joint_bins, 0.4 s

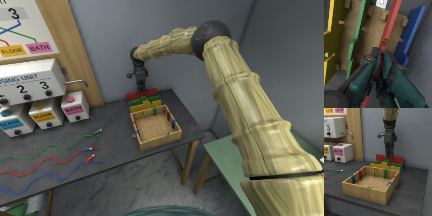R joints 111 3 39 59 -42 -64 -68, 951 -1 895, 0 0 -100, 98 21 0, 5. Torso joints 605. Camera 133 -13 1460, 73 -11 -67, -15 -99 0

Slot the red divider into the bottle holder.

152 138 130 159 128 128 138 1 127
